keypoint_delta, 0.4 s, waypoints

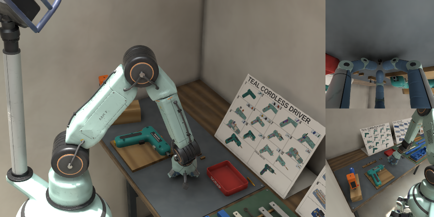R 76 1249 1290, -1 86 50, -88 -25 41, 15, tips 0 -15 133, 14 8 133, -13 8 133. Base. Camera 1263, 0 59 80, 100 0 0

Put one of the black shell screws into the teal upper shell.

R500509500496499502504501498t500499501i501500501m500500500 B500500500
